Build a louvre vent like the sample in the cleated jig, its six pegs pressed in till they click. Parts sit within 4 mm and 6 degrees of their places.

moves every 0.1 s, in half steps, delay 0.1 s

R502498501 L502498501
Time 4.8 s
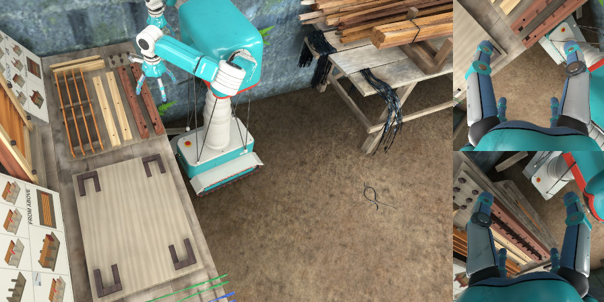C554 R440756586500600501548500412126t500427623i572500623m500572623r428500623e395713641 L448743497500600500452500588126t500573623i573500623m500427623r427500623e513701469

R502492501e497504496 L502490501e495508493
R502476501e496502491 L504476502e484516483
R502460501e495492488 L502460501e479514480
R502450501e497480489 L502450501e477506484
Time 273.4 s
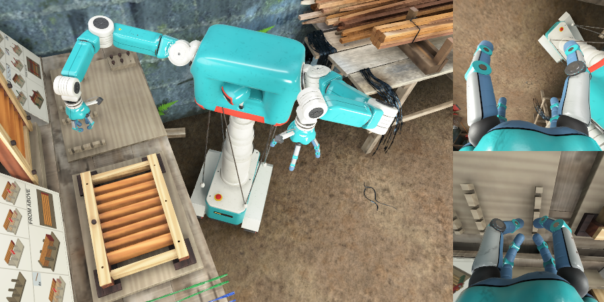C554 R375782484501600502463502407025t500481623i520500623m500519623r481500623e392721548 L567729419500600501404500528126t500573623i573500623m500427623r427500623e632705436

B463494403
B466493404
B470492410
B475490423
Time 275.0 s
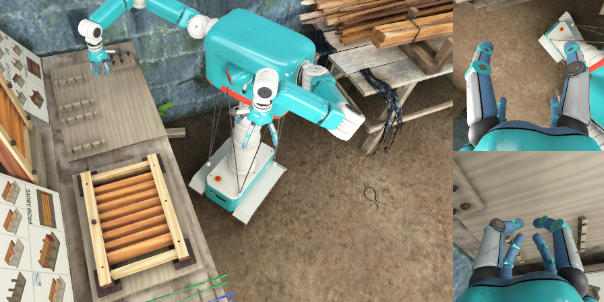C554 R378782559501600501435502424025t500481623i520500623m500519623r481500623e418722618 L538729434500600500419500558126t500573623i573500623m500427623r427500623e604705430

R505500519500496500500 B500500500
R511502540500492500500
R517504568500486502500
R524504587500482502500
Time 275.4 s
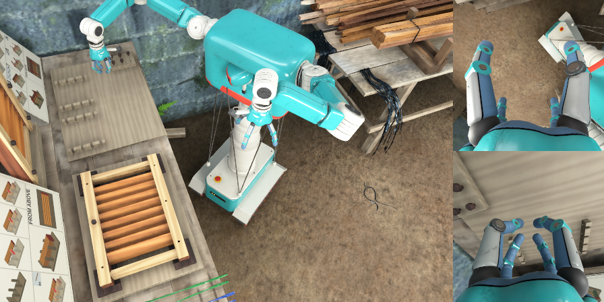C554 R379783564501600501438502422025t500481623i520500623m500519623r481500623e419718621 L538729434501600500419500558126t500573623i573500623m500427623r427500623e603705429

R526504598498480502500
R526506600498478500500
R524506601500478500500
R524508597500478500500
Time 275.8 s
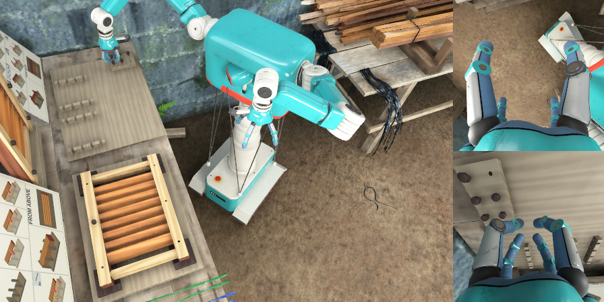C554 R385784585500600500451501413025t500481623i520500623m500519623r481500623e432699627 L538729434501600500419500558126t500573623i573500623m500427623r427500623e603705430

R523512581500482500500
R516516563500486500500
R508520536
R504522513500498500500
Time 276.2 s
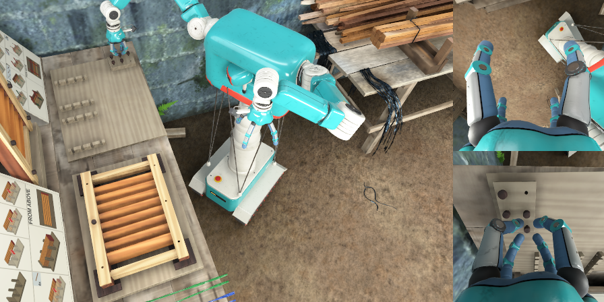C554 R389787601500600500461500408025t500481623i520500623m500519623r481500623e440692629 L538729434500600500419500558126t500573623i573500623m500427623r427500623e604705430

R502514502
hold
hold
hold
hold
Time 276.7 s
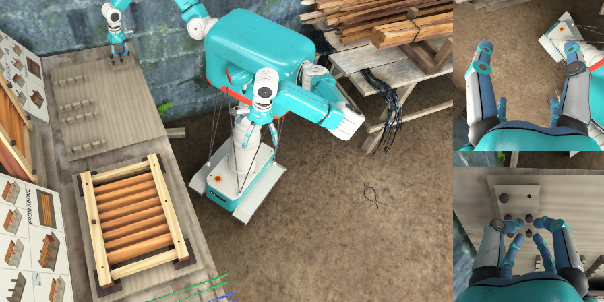C554 R389790602500600500462500408025t500481623i520500623m500519623r481500623e440692629 L538729434500600500419500558126t500573623i573500623m500427623r427500623e604705430

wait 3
R500498500
hold
R500498500
hold
hold
R500508500
R500518500
R500526500502500500500
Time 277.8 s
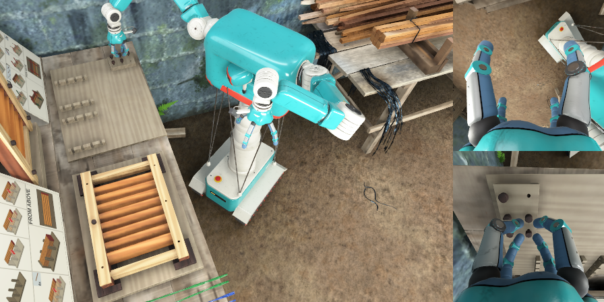C554 R389791602500600500462500408025t500481623i520500623m500519623r481500623e439693629 L538729434500600500419500558126t500573623i573500623m500427623r427500623e604705430

R500530500
R500530498
R500526500
R502520502
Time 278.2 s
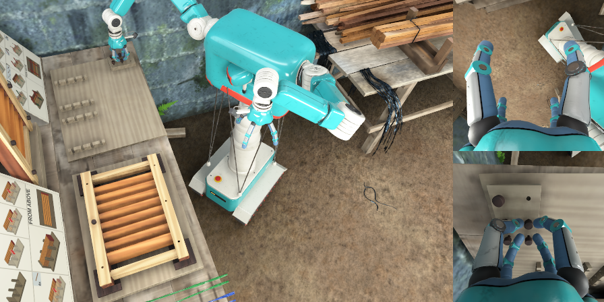C554 R389797601500600501462501408025t500481623i520500623m500519623r481500623e436696629 L538729434500600500419500558126t500573623i573500623m500427623r427500623e604705430

R500514502
hold
hold
R502498500
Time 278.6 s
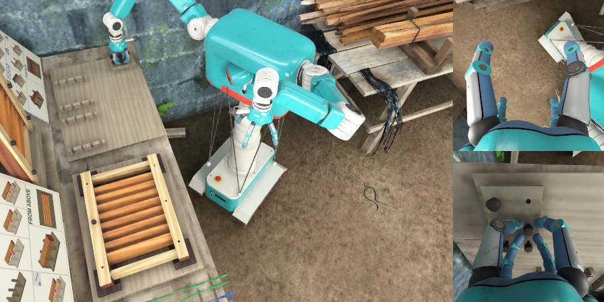C554 R388801601500600501462501408025t500481623i520500623m500519623r481500623e434698628 L538729434500600500419500558126t500573623i573500623m500427623r427500623e604705430

R502498500
Rt500504500i496500500m500496500r504500500
Rt500505500i495500500m500495500
Rt500505500i495500500m500495500r505500500
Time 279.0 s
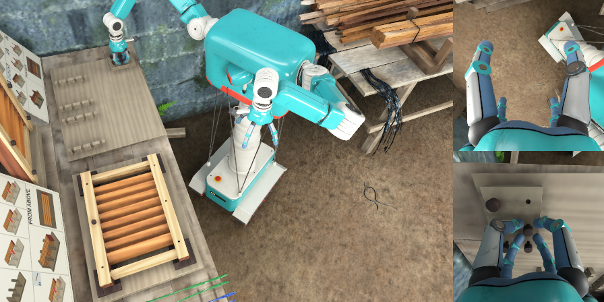C554 R389801601500600501462501408024t500481623i519500623m500519623r481500623e434698628 L538729434500600500419500558126t500573623i573500623m500427623r427500623e604705430

Rt500505500i495500500m500495500r505500500
Rt500505500i495500500m500495500r505500500
Rt500505500i494500500m500495500r505500500
Rt500500499i499500500m500499500r503500500
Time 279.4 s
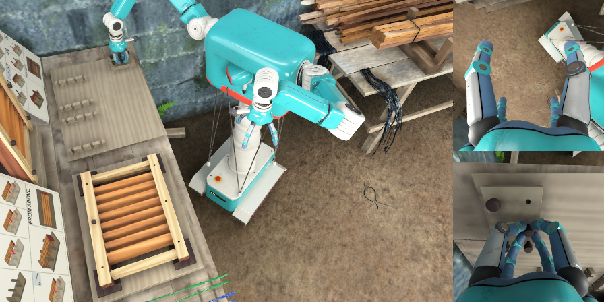C554 R389801601500600501462501408013t500487624i514500624m500514624r487500623e434698628 L538729434500600500419500558126t500573623i573500623m500427623r427500623e604705430

Rt500504497i494500496m500493496r505500497
Rt500508495i489500493m500488493r510500494
Rt500511495i485500492m500485492r513500492
Rt500510495m500486493
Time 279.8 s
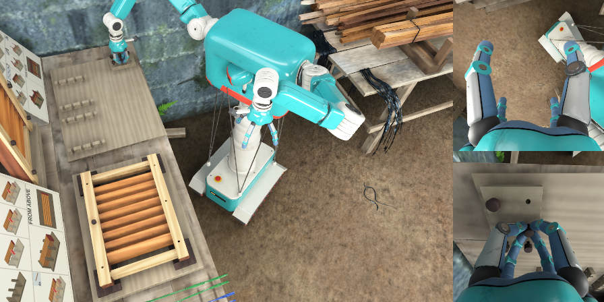C554 R389801601500600501462501408011t500488623i513500623m500512623r488500623e434698628 L538729434500600500419500558126t500573623i573500623m500427623r427500623e604705430

hold
hold
R500476502
R500452502
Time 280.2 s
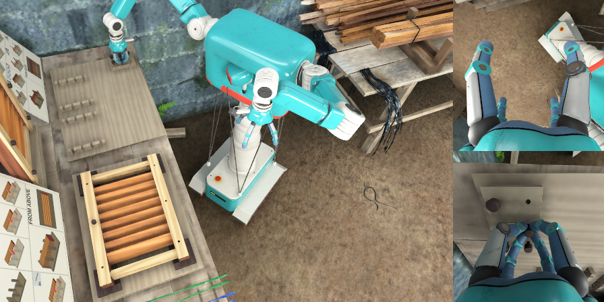C554 R389801601500600501462501408010t500488623i512500623m500512623r488500623e434698628 L538729434500600500419500558126t500573623i573500623m500427623r427500623e604705430

R502424500
R501406496500502498500
R490412474500512498500
R480432452500524500500
